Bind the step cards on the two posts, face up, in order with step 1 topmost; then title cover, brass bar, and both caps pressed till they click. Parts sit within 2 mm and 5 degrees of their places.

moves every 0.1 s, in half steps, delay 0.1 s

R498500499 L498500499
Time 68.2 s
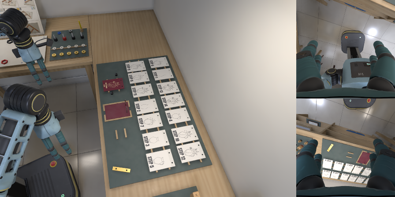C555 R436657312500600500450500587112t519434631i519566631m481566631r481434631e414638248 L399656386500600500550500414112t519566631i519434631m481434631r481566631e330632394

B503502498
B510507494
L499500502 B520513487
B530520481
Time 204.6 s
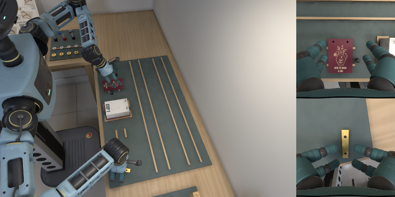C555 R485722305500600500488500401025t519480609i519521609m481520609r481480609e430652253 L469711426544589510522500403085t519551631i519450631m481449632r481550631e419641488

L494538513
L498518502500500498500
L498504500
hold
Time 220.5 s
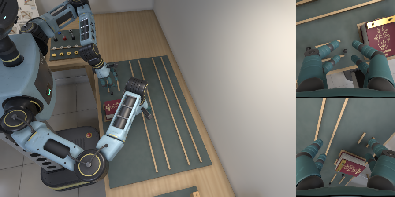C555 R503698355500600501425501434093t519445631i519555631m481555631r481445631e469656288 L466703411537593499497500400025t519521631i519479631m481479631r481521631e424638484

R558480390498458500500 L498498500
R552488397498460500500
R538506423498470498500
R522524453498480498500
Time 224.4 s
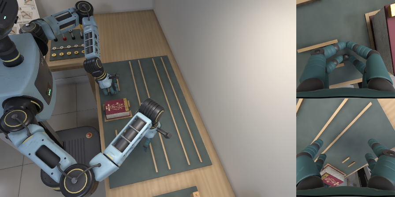C555 R515699332500600500448500415093t519445631i519555631m481555631r481445631e462655277 L466724412537593499497500400000t519507629i519494628m481487631r481513631e427649482

Lt500503502i500496502m500503499r500497499
Lt500503501
Lt500503501
L498496502t500499499i500502499m500508497r500492497e500492500
L498480502t500495498i500507497m500512495r500488495e498486502
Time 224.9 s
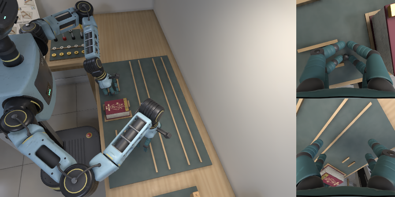C555 R515699332500600500448500415093t519445631i519555631m481555631r481445631e462655277 L466724412537593499497500400003t519510630i519491629m481486631r481514631e427649482

L498458502e496472501
L498432500
L500412498t500501500i500500499m500508497r500492497
L503400492t500503501i500496501m500503499r500497499
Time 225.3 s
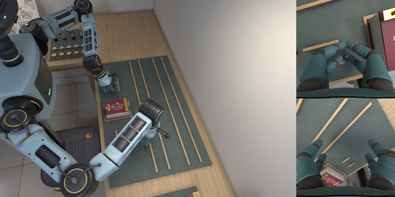C555 R515699332500600500448500415093t519445631i519555631m481555631r481445631e462655277 L466718412537593499497500400000t519507629i519494628m481487631r481513630e426645483

L512402480t500503501
L531432451t500501500i500499501m500505498r500495498
L552466420t500497499i500505498m500511496r500489496
L566494398t500495498i500507497m500512495r500488495
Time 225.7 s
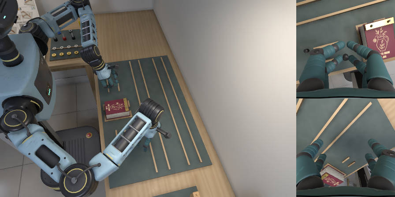C555 R514699332500600500448500415093t519445631i519555631m481555631r481445631e462655277 L468703409537593499497500400003t519510630i519491629m481486631r481514631e426638481

L570504388e576502391
L568506390
L564508398t500503501i500496502m500503499r500497499
L548518421
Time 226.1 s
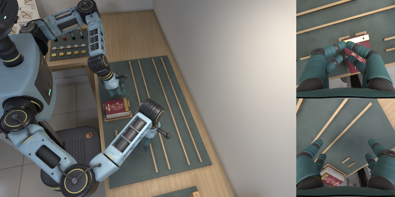C555 R515699332500600500448500415093t519445631i519555631m481555631r481445631e462655277 L480702391536593500497501400000t519507629i519494628m481487630r481513630e439638464

L531528449
L514524476t500499500i500502499m500508497r500492497
L505514493t500495498i500507497m500512495r500488495
hold
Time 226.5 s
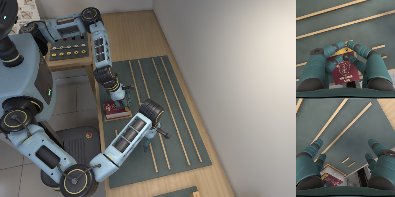C555 R515699332500600500448500415093t519445631i519555631m481555631r481445631e462655277 L487706380536593499497501400002t519510630i519491629m481487631r481514631e444640452

hold
Lt500501500i500500499m500508497r500492497
Lt500503501i500496501m500503499r500497499
L504500501
L516502501t500501501i500499501m500505498r500495498
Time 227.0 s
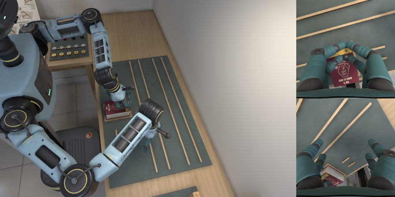C555 R515699332500600500448500415093t519445631i519555631m481555631r481445631e462655277 L487706380537593499497500400000t519509629i519493628m481487630r481513630e444641452

L520504501t500497499i500505498m500511496r500489496
L514506500t500495498i500507497m500512495r500488495
L506506501
L498508502
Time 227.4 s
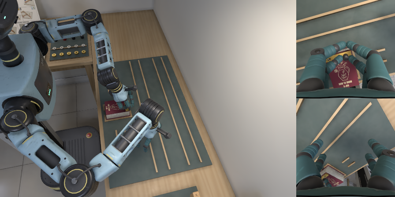C555 R515699332500600500448500415093t519445631i519555631m481555631r481445631e462655277 L490707380537593499497500400000t519508629i519494628m481487630r481513630e445641451

L498510502t500503501i500495502m500503499r500497499
L496512501
L498510502i500496502
Lt500498499i500502499m500508497r500492497
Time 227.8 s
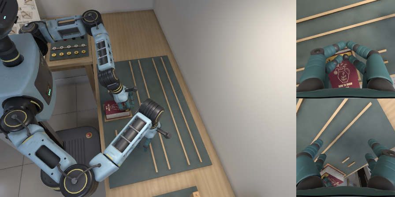C555 R515699332500600500448500415093t519445631i519555631m481555631r481445631e462655277 L490709380537593499497500400001t519509629i519492629m481486631r481514630e445642451

Lt500495498i500508497m500512495r500488495
hold
hold
Lt500500501i500499500m500507498r500492498
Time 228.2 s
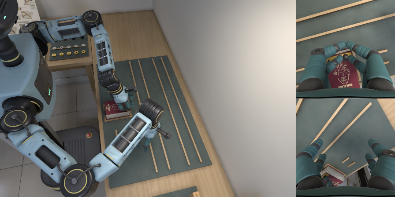C555 R515699332500600500448500415093t519445631i519555631m481555631r481445631e462655277 L490710380537593499497500400000t519507628i519495628m481487630r481513630e445643451

Lt500503501i500495501m500503499r500497499
Lt500507502i500491502m500499500r500501500
Lt500514502i500485503m500492501r500508501
Lt500516501i500483502m500487500r500512500
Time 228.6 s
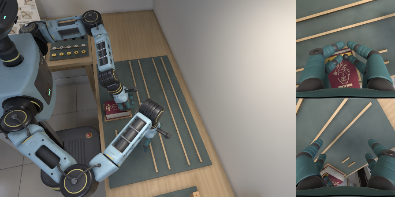C555 R515699332500600500448500415093t519445631i519555631m481555631r481445631e462655277 L490710380537593499497500400007t519512630i519489629m481486631r481515631e445643451

Lt500513500i500486501m500488500r500512500
Lt500507500r500508500
Li500496500m500496500
hold
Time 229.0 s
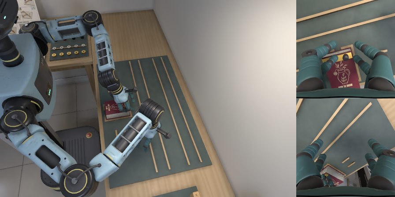C555 R515699332500600500448500415093t519445631i519555631m481555631r481445631e462655277 L490710380537593499497500400036t519526631i519474631m481474631r481526631e445643451

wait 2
L495476507t500495500i500504500m500505500r500495500
L490458521498504498500
L481452553499512496500i500504500r500495500
L469466588499520494500t500499500m500502500r500498500
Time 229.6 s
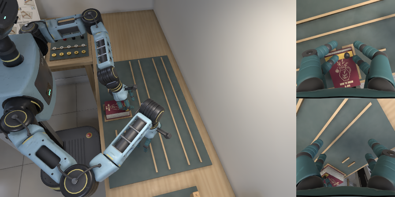C555 R515699332500600500448500415093t519445631i519555631m481555631r481445631e462655277 L490706381538593498496500400030t519523631i519476631m481477631r481523631e444641452

L459482617499526494500t500496499i500507498m500507498r500493498
L455494628499528494500t500499500i500502500m500502500r500498500
L454500634499528494500t500496499i500506498m500507498r500493498
L455504632499528494500t500499500i500501500m500501500r500499500e385510622
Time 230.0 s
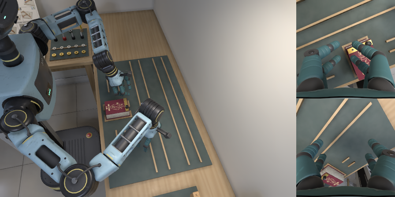C555 R515699332500600500448500415093t519445631i519555631m481555631r481445631e462655277 L484702400541591491481499402024t519520630i519480630m481481630r481519630e435639471

L453510632499528494500t500501501i500499501m500498501r500502501e371514612
L453516632499528494500
L453524632499528496500
L455528630499528494500
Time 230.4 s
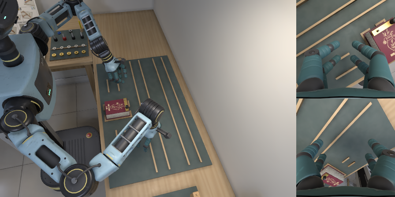C555 R515699332500600500448500415093t519445631i519555631m481555631r481445631e462655277 L477704421543589483465499406025t519521631i519480631m481480631r481519631e414642491

L456536624499528494500i500499500
L460540613499526494500
L470548582499520496500
L481548550
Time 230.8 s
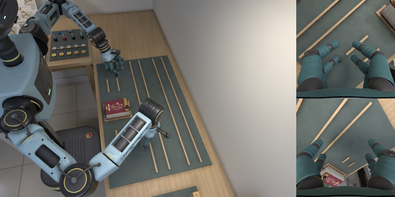C555 R514699332500600500448500415093t519445631i519555631m481555631r481445631e462655277 L470710442543587475451500413026t519521631i519479631m481480631r481520631e389648501

L490538523500506500500
hold
hold
hold
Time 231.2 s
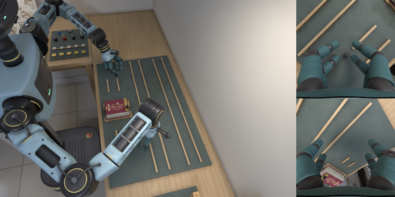C555 R515699332500600500448500415093t519445631i519555631m481555631r481445631e462655277 L468716446542587473447499415026t519521631i519479631m481480631r481520631e382650501

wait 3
L500498498
hold
hold
L498500498
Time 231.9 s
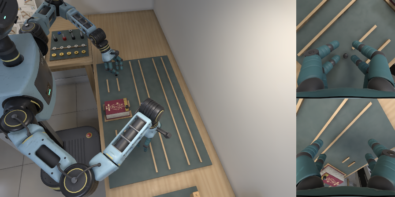C555 R515699332500600500448500415093t519445631i519555631m481555631r481445631e462655277 L468716446542587473447500415026t519521631i519479631m481480631r481520631e383650501

hold
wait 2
L498516498
L498530498
L498542498
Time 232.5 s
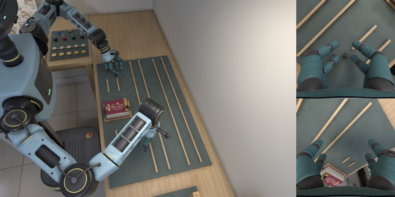C555 R514699332500600500448500415093t519445631i519555631m481555631r481445631e462655277 L468717446542587473447500415026t519521631i519479631m481480631r481520631e383650501

L498538500
L498526500
hold
hold
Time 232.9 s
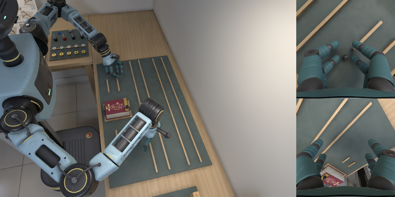C555 R515699332500600500448500415093t519445631i519555631m481555631r481445631e462655277 L468723446542587473447499415026t519521631i519479631m481480631r481520631e385652501

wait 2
Lt500494500i500504500m500505500r500495500
hold
Lt500494500i500504500m500505500r500495500
Lt500494500i500504500m500505500r500495500
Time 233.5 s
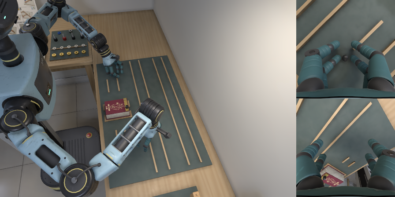C555 R515699332500600500448500415093t519445631i519555631m481555631r481445631e462655277 L468723446542587474447500415020t519517631i519481631m481482631r481518631e385652501

Li500504500m500505500r500495500
Li500504500
Lt500498499i500501500m500502499r500498499
Lt500500499i500503500m500503499r500497499
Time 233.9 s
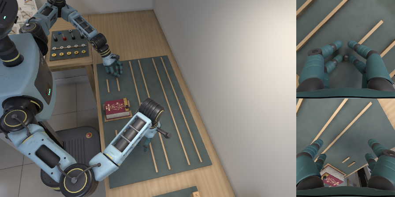C555 R515699332500600500448500415093t519445631i519555631m481555631r481445631e462655277 L468723446542587474447500415008t519511631i519487631m481486631r481514631e385652501

Lm500504499
Lt500501500r500496499
Lm500505499
Lm500505499r500495499
Lm500506499
Lr500495499
Lm500507498r500494498
L498496498
L498480498m500507498
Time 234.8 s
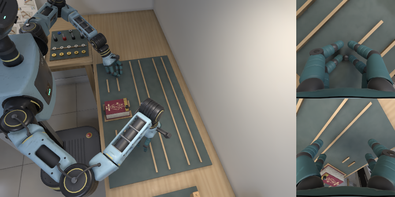C555 R514699332500600500448500415093t519445631i519555631m481555631r481445631e462655277 L468723446542587474447500415007t519512631i519488631m481486632r481514632e385652501

L498456498m500508498r500493498
L498424498m500508497
L501404492
L509400469m500508497r500492497e517470497
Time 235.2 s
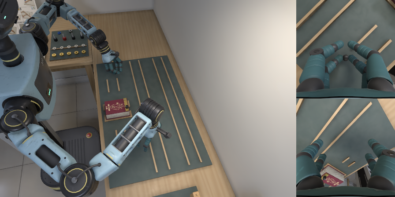C555 R515699332500600500448500415093t519445631i519555631m481555631r481445631e462655277 L468715445542587474447500415007t519512631i519488631m481487632r481514632e383651501

L521412439m500508497r500491497
L531442406
L539472383m500509496r500490496
L543494367
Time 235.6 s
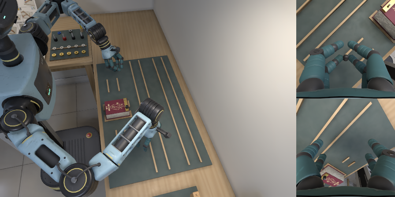C555 R514699332500600500448500415093t519445631i519555631m481555631r481445631e462655277 L472702435542587474447500415007t519512631i519488631m481487632r481514632e390646500

L544502364e642476441
L544504362r500489495e639478427
L542504361m500510496e631482413
L542504363
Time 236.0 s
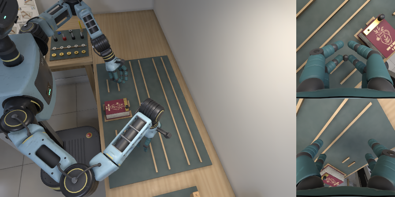C555 R515699332500600500448500415093t519445631i519555631m481555631r481445631e462655277 L480702413541587474447500415007t519512631i519488631m481487632r481513632e413641492

L540506373r500489496
L532516400m500511495
L520526432
L510522465m500512495
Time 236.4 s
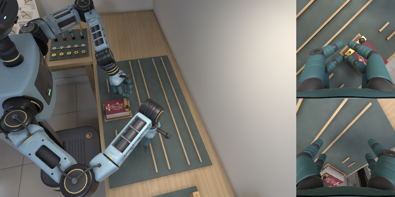C555 R515699332500600500448500415093t519445631i519555631m481555631r481445631e462655277 L487704392541587474447500415007t519512631i519488631m481487631r481513631e431640476

Lr500488495
L498504500498500498500
L498500502r500487495
Lm500512495
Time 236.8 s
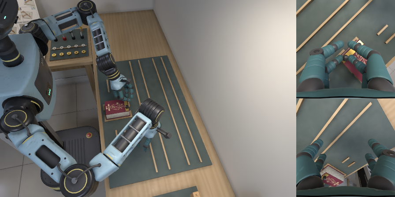C555 R515699332500600500448500415093t519445631i519555631m481555631r481445631e462655277 L487706389542587474447500415007t519512631i519488631m481487631r481513631e435642472

Lm500513495
Lr500486494
hold
L497500504
Lm500514495
L497500504r500485494
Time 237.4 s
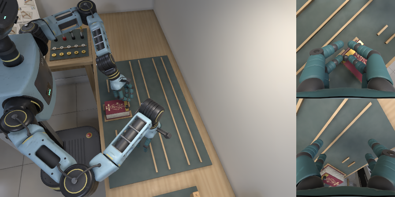C555 R515699332500600500448500415093t519445631i519555631m481555631r481445631e462655277 L488706389542587474447500415007t519512631i519488631m481487631r481513631e434642473

hold
Lm500515494
hold
Lr500485494
L496498501m500516494
L494498501r500484494
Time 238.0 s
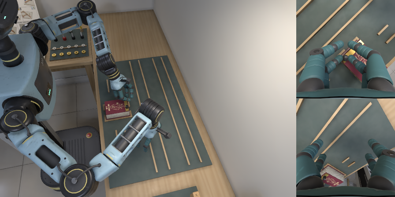C555 R515699332500600500448500415093t519445631i519555631m481555631r481445631e462655277 L488706390542587474447500415007t519512631i519488631m481487632r481513631e434642473

L492500501
L494500501m500516493
hold
Lm500517493
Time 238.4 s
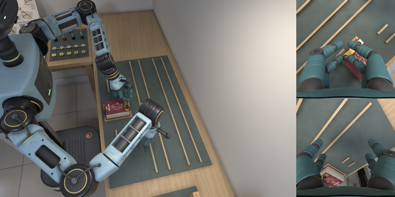C555 R515699332500600500448500415093t519445631i519555631m481555631r481445631e462655277 L487706390542587474447500415007t519512631i519488631m481487632r481513632e434642473

Lm500517492r500483492
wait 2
Lm500517492
L498500502m500518492
L498504502r500482492
L498508502
L498510502m500518491
L498510502r500482491
Lm500519491
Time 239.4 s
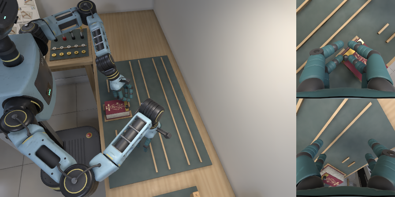C555 R515699332500600500448500415093t519445631i519555631m481555631r481445631e462655277 L487708390542587474447500415007t519512631i519488631m481487632r481513632e434643473

Lr500481491
hold
Lm500519491r500481491
hold
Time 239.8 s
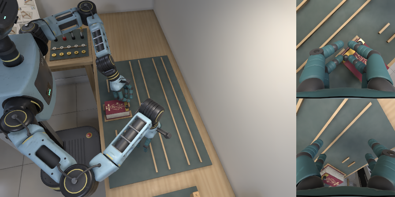C555 R515699332500600500448500415093t519445631i519555631m481555631r481445631e462655277 L487709390542587474447500415007t519512631i519488631m481487631r481513632e434643473

hold
Lt500512500i500487500m500506493r500493493
Lt500516500i500484500m500501494r500499494
Li500486500m500498494r500501494
Lt500507500m500496497r500503497
Lm500494499r500505499
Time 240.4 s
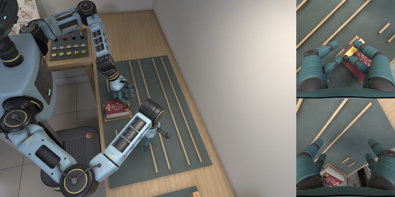C555 R515699332500600500448500415093t519445631i519555631m481555631r481445631e462655277 L487709390542587474447500415033t519525631i519476631m481486627r481514628e434643473

L498500500m500492501r500508501
Lm500491504r500510504
Lm500492504r500509504
Lm500494504
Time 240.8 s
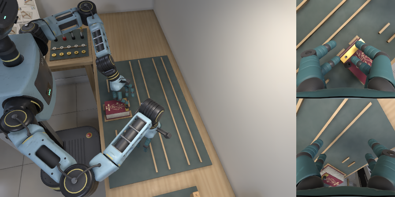C555 R515699332500600500448500415093t519445631i519555631m481555631r481445631e462655277 L487709390542587474447500415038t519527631i519473631m481479627r481521627e434644473

Lr500503502
L498498502
hold
hold
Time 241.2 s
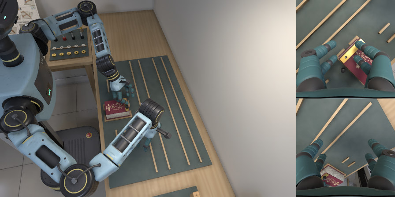C555 R515699332500600500448500415093t519445631i519555631m481555631r481445631e462655277 L487709390542587474447500415038t519527631i519473631m481473631r481527631e434644473

L498490502t500495500i500505500m500505500r500495500
L498482502
L498474502m500505500r500495500
L496472501
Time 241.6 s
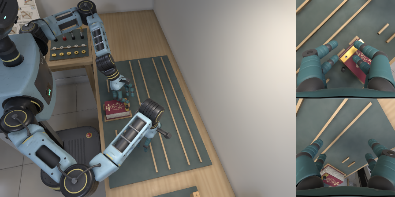C555 R515699332500600500448500415093t519445631i519555631m481555631r481445631e462655277 L487707390542587474447500415030t519523631i519477631m481476631r481523631e434643473

L493474505500492502500t500495499i500507498m500508498r500492498
L493480507498482502500t500498499i500503499m500503499r500497499
L492486511497470504500t500495499i500508498m500508498r500493498
L492492513495460505500t500501501i500498501m500498501r500502501e503490492
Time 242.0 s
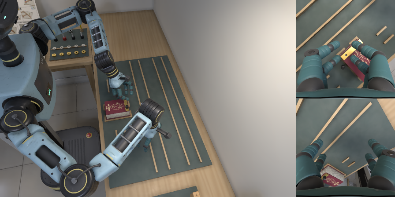C555 R515699332500600500448500415093t519445631i519555631m481555631r481445631e462655277 L486703391543587476452499412022t519520630i519481630m481481630r481518630e434641474

L492496513495454507500r500503501
L492500513495452507500
L492500513495452507500
L492500513495452507500
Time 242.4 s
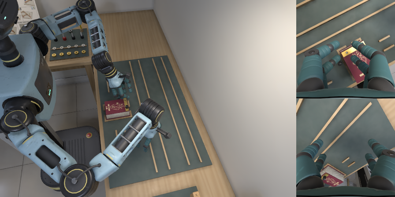C555 R515699332500600500448500415093t519445631i519555631m481555631r481445631e462655277 L485703393545588484477495403025t519520631i519480631m481480631r481520631e434640472

L492500511495452507500
L492500511495452507500
L492500511495452507500
L490500512495452507500
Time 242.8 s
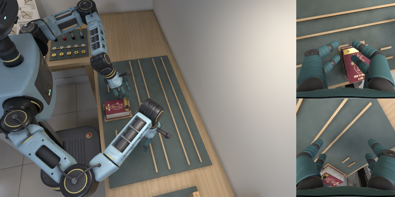C555 R515699332500600500448500415093t519445631i519555631m481555631r481445631e462655277 L484703395544590494505491401025t519521631i519479631m481480631r481521631e436640470

L490500512495452507500
L490500512495452507500
L490500512497452508500
L490502512497452508500e509494485
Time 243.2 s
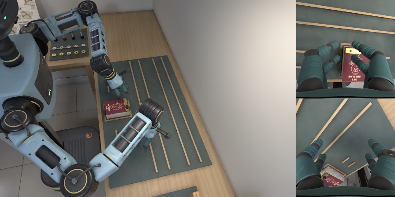C555 R515699332500600500448500415093t519445631i519555631m481555631r481445631e462655277 L483703397540591503533489406025t519521631i519479631m481480631r481521631e437640468

L490502512495452507500e509498483
L488500510495452507500
L488500510495452507500
L488500512495452507500
